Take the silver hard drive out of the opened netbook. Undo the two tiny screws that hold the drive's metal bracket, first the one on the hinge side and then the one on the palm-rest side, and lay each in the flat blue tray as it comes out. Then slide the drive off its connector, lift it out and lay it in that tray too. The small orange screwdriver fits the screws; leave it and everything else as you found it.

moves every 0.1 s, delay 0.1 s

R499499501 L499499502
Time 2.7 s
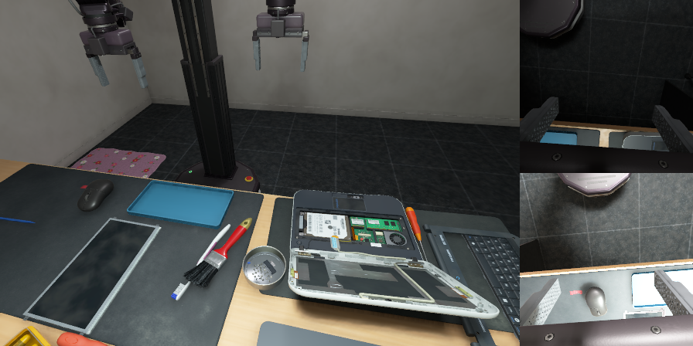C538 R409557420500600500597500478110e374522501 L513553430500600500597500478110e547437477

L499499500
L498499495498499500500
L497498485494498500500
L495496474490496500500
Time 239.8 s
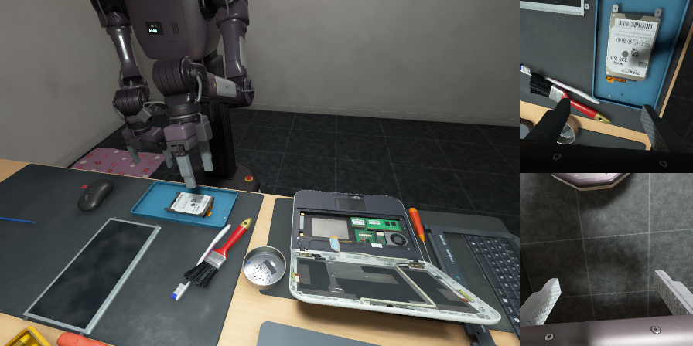C538 R409623420500600500597500478110e374588501 L465591362511595472521525594082e480577456

done
